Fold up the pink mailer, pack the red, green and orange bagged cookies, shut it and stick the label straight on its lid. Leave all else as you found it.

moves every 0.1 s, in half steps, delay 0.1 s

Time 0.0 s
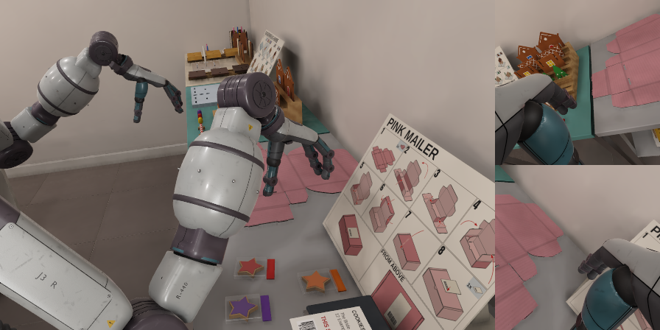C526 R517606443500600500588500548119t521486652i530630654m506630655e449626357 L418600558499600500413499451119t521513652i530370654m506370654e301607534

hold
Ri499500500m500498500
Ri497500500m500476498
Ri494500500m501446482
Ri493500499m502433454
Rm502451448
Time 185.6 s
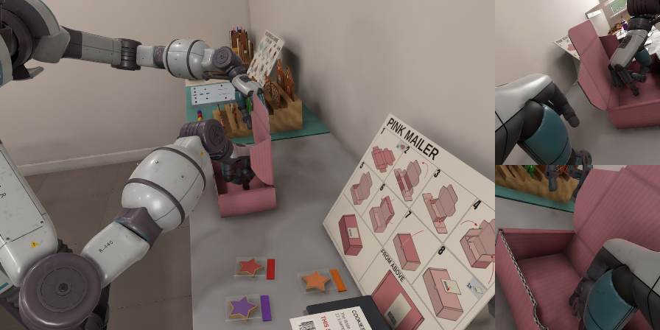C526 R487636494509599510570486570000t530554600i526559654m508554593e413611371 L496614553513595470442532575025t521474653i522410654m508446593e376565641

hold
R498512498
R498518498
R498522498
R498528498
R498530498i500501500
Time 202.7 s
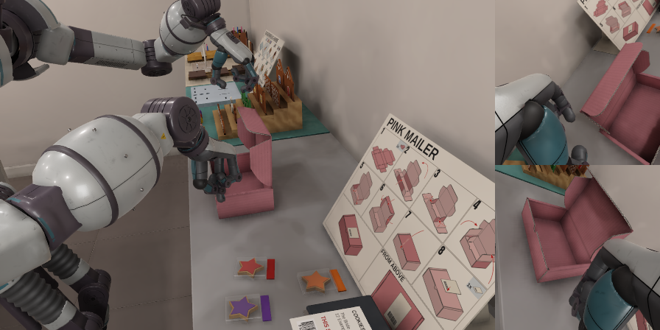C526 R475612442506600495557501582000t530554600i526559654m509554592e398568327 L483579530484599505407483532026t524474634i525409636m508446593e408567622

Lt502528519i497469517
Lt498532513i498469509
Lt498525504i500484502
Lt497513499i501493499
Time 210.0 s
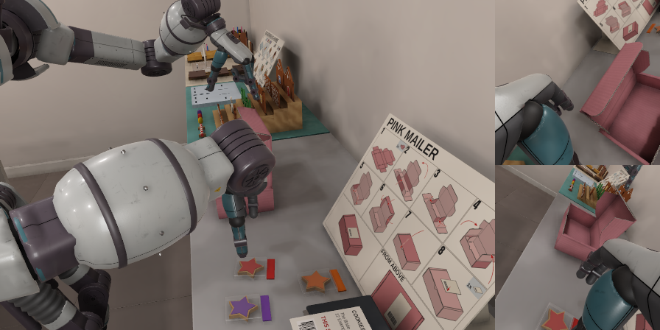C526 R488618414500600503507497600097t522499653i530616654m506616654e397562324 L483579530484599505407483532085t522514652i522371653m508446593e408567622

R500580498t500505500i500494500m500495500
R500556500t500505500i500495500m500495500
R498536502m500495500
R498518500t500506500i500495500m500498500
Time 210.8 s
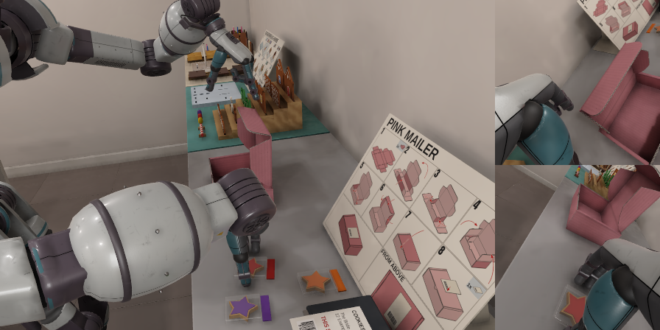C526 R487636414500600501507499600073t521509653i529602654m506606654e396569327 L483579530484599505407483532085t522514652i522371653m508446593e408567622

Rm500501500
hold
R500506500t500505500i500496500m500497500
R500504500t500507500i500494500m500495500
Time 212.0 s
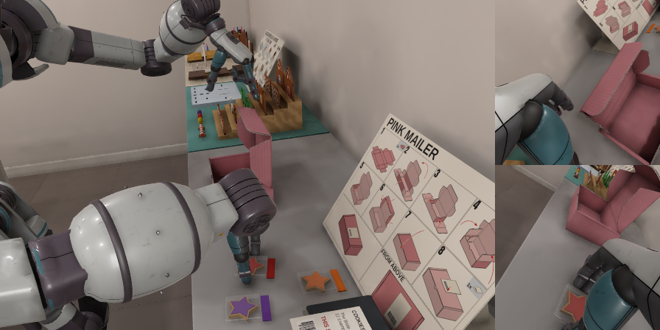C526 R488636414500600502507498600058t521515653i529594654m506594654e396569327 L483579530484599505407483532085t522514652i522371653m508446593e408567622

Rt500501500i500501500m499500500
Rt500506500i500499500m501500500
Rt501510500i500496500m501499500
Rt501513499i500493499m500497499
hold
R500500500t501513499i500492499m500495499 Lt500492502i500502501
R500486500 Lt500488502i500506502
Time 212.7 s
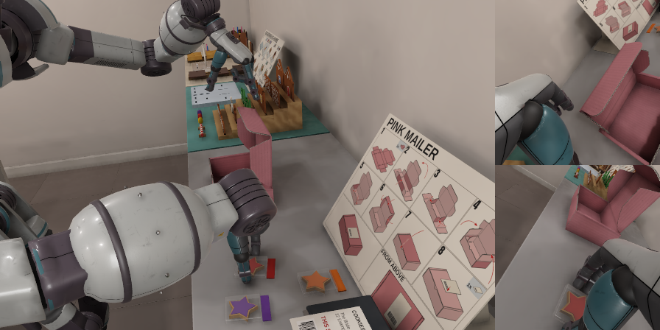C526 R488636414500600502507498600055t521517653i529592654m506592654e396569327 L483579530484599505407483532085t522514652i522371653m508446593e408567622

R498464504 Lt500486501i500509501
R495428512500502498500t500512499 Lt499487500i499510501
R488408525498502494500 Lt499490500i499510500
R479418545499504492500 Lt500490500i500509500
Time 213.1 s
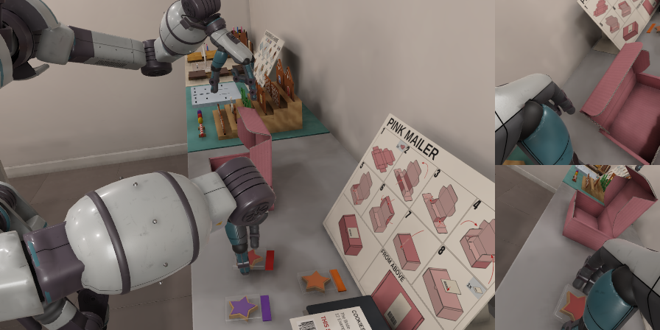C526 R487628415501600502508498600054t521517653i529592655m506592655e396566325 L483579530484599505407483532065t522499653i522381655m508446593e408567622

R468444566497506490500 Lt500490500i500510500
R460468586497506488500 Lt500489500i500511500
R458480595497506486500e513510509 Lt500489500i500511500
R455488601499506486500 Lt500490500i500511500
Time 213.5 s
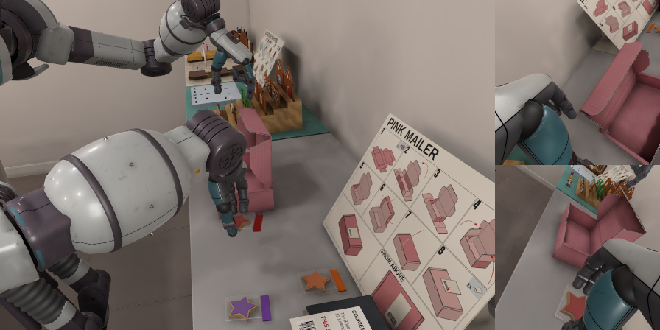C526 R481615428509600499512500599054t521517653i529592655m506592655e396563324 L483579530484599505407483532046t521486653i521394655m508446593e408567622

R458490589499506488500 Lt500492500i500510500
R475494550 Lt500503500i500502500
Lt501494499i501509499m500500498
R500500498 Lt500501500i500503500m500499500
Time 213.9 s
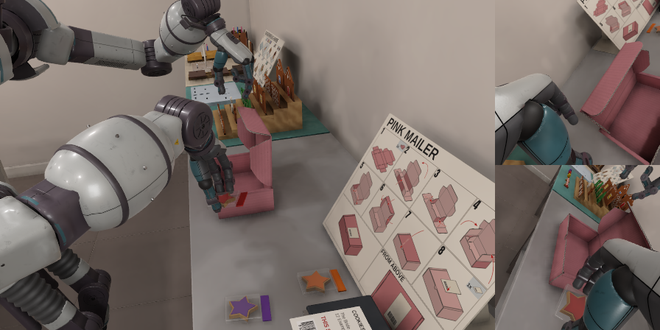C526 R474612445517599497516501599054t521517653i529592655m506592655e400568328 L483579531484599505407483532033t521479653i522405655m508446593e408567622

Lt500496500i500505500
Lt500496500i500505500m500500501
Lt500501500i500501500
R500500502500500498500 L500500502t500499500
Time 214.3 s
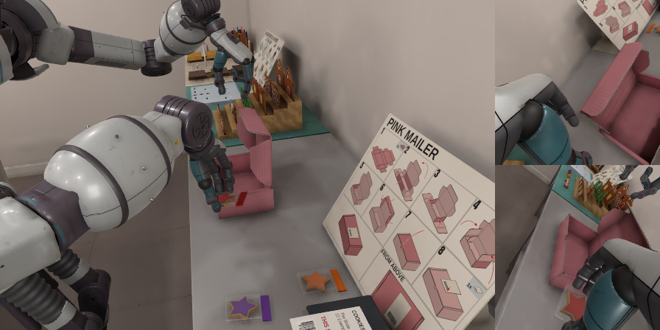C526 R474613445517599497516500599054t521517653i529592655m506592655e400568328 L483579530484599505407483532025t522474653i522411655m508446593e408567622

Li500499500
hold
L500500500
hold
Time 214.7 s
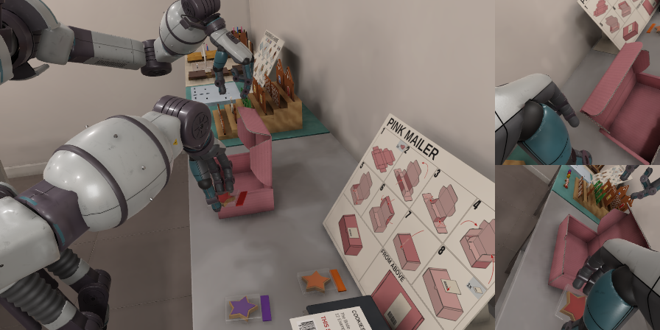C526 R474613445518598498516500599054t521517653i529592655m506592655e400568328 L483579531484599505407483532026t522474653i522410655m508446593e408567622

hold
R500502530
R497504574498500496500
R495504602498500494500
R497504608499500492500
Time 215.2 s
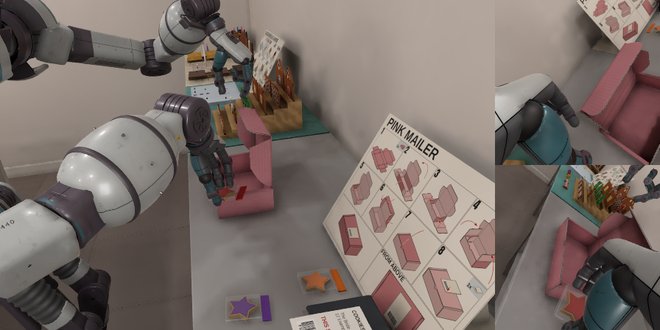C526 R473613455519598497516500599054t521517653i529592655m506592655e404573332 L483579530484599506407483532026t522474653i522410655m508446593e408567622

R501504606499500492500
R503504604499500492500
R509506603499500492500
R519512601501498492500
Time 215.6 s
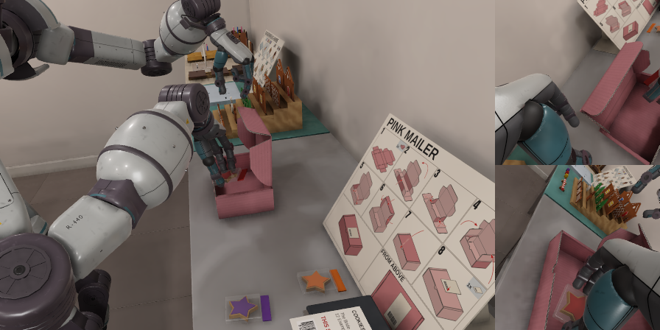C526 R474614477524597496516500599054t521517653i529592655m506592655e418588350 L483579531484599506407483532026t522474653i522410655m508446593e408567622

R521526582
R516542555500500500500
R508552529502500506500
R503554512503500508500
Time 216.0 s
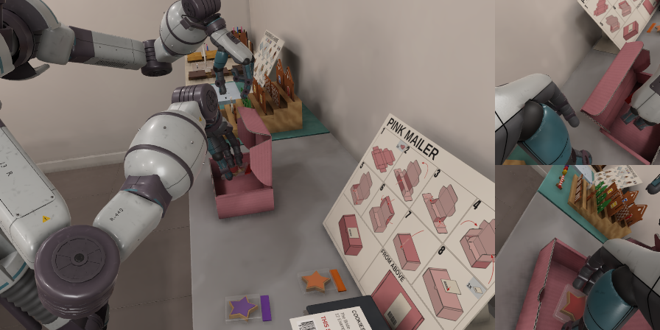C526 R478621493525597495515501599054t521517653i529592655m506592655e426597367 L483579531484599505407483532026t522474653i522410655m508446593e408567622

R502554504503500510500
R502554504503500510500
R502546504503500512500
R502536500501500512500
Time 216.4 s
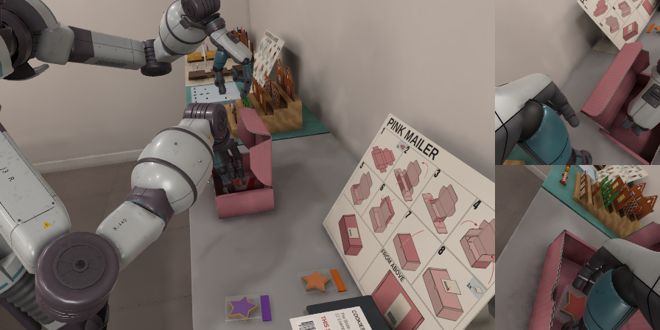C526 R478634495516599498515500599054t521517653i529592655m506592655e423602369 L483579531484599505407483532026t522474653i522410655m508446593e408567622

R502520498501500508500
hold
hold
hold
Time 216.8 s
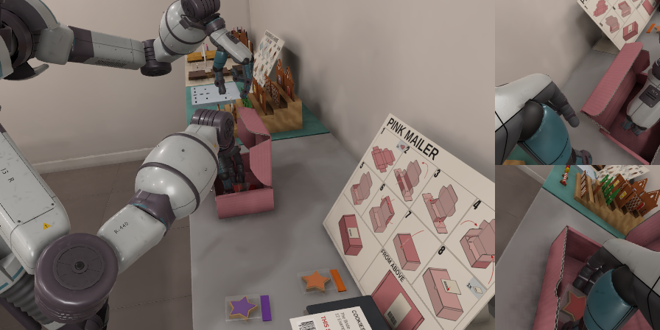C526 R478635495513599499515499599054t521517653i529591654m506592655e423602369 L483579531484599505407483532026t522474653i522410655m508446593e408567622

R502500500500500500500
hold
hold
L500498500
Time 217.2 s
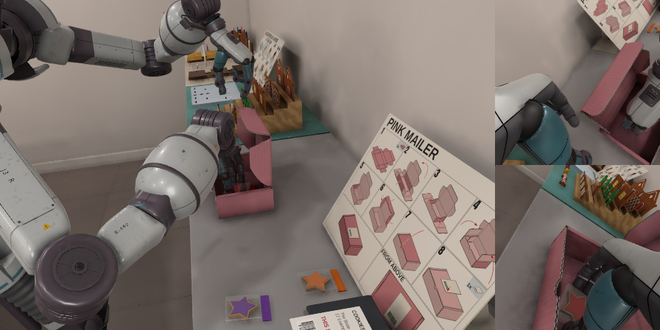C526 R478635495512599500515498599054t521517653i530592655m506592655e423602369 L483579531484599505407483532026t522474653i522410655m508446593e408567622

R500502500
Rt501506500i500497500m500498500
Rt501500500i500500501m500499500
Rt500499500i500501500m500501500
hold
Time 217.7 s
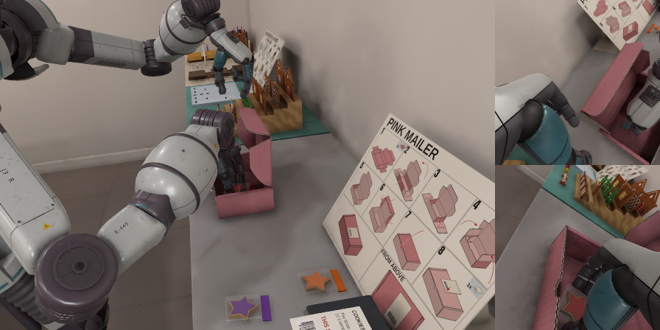C526 R478635495513599500515498599055t521516653i530592655m506592655e423602369 L483579531484599505407483532026t522474653i522410655m508446593e408567622

R500502500t499500500i500502500m500502500
Ri500502500m500502500
Rt500496500i500506500m500505500
Ri500509500m500507500
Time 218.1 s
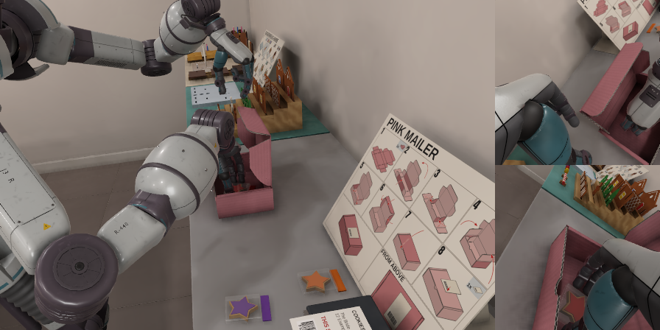C526 R478635495513599500515498599059t520514653i529593655m506594655e423602369 L483579531484599505407483532026t522474653i522410655m508446593e408567622

Rt501498500i500510500
Rt501501500i500508500
Rt501503500
Rt500504500
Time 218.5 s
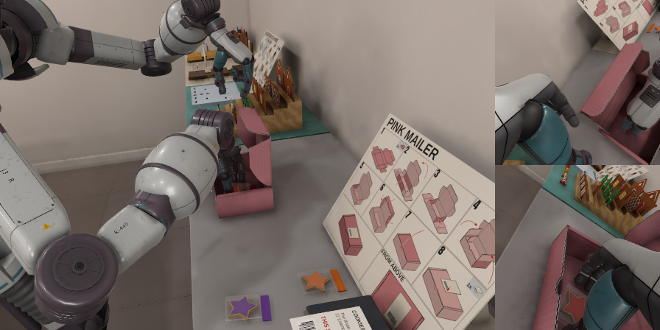C526 R478635495513599499515499599069t521512653i529604655m506600655e423602369 L483579531484599505407483532026t522474653i522410655m508446593e408567622

Ri501501500
Ri501502500
Rt500505500i500497500m500499499
Rt501508500i500494500m500497499
Rt501509499i500493499
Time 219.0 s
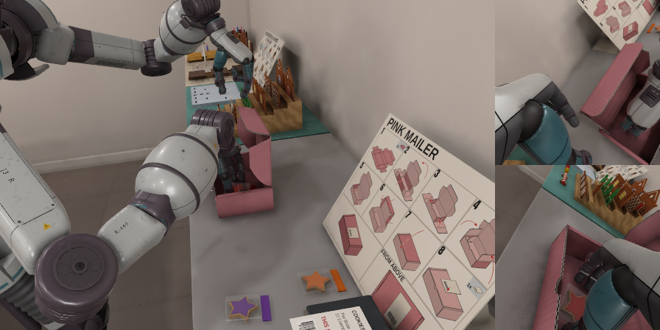C526 R478635495513599499515499599066t521516653i530605655m506600655e423602369 L483579531484599505407483532026t522474653i522410655m508446593e408567622

R498478498496500494500t500504500i500497500m500499500
R496438494495500484500t500492501i500506501m500508501
R493410482495500478500t499481501i500513501m500516501
R487410461497500482500t500479500i500516500m500517500
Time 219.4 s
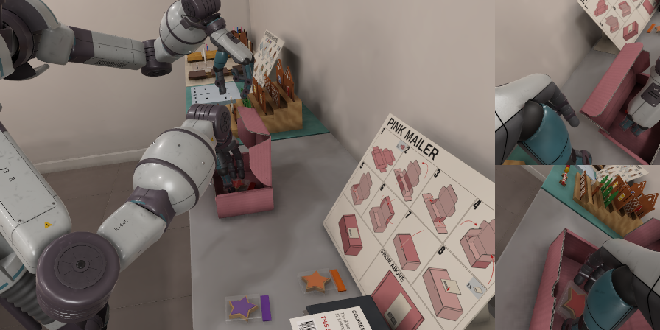C526 R478626494520598497515500599065t522517654i530604655m506603655e425599367 L483579531484599505407483532026t522474653i522410655m508446593e408567622

R480432437
R476462412500500502500
R479486394499500508500m500502500
R491492387501500508500
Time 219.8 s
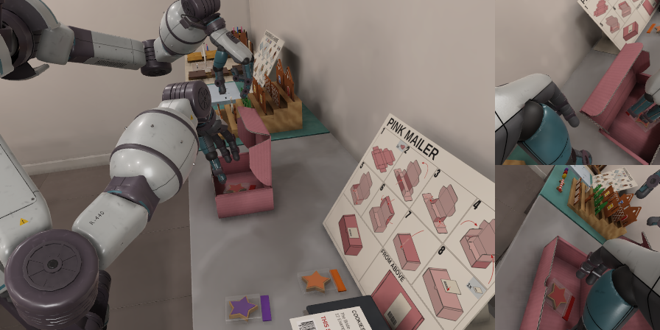C526 R475614481526597496516500599096t521500654i530617655m506616654e421592356 L483579531484599505407483532026t522474653i522410655m508446593e408567622

R501496388501500508500
R505498388501500510500
R511498391501500510500
R523498395499498508500
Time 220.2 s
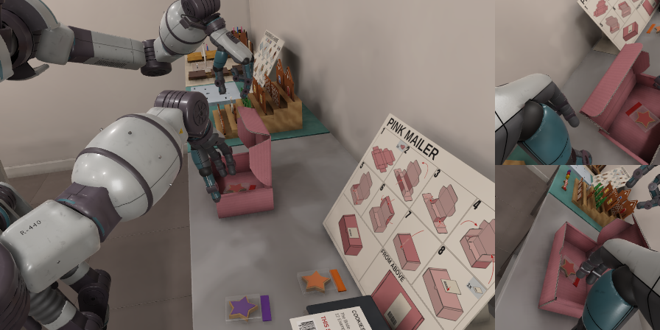C526 R474613458521598497515499599098t522499653i530617655m506617655e407577336 L483579531484599505407483532026t522474653i522410655m508446593e408567622

R542500405499494508500
R564502414501490510500
R579504421501486510500
R585504423499486510500
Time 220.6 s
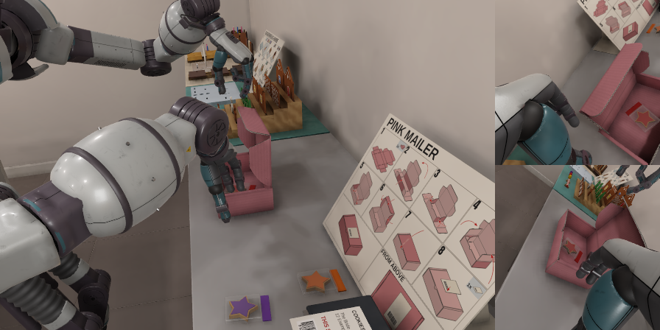C526 R482613437515599499511499599098t522499653i530617655m506617655e400567328 L482579531484599505407483532026t522474653i522410655m508446593e408567622

R583502423499486510500
R581502423499486508500
R581502423499486508500
R581504423499486508500
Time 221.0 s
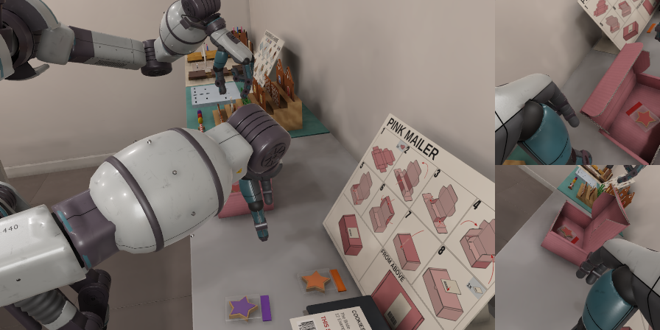C526 R501613418507600502498498600098t522499653i530617655m506617655e409570333 L483579531484599505407483532026t522474653i522410655m508446593e408567622

R583504423497486510500
R583504425497486510500e569498547
R564502444498490506500
R532502472
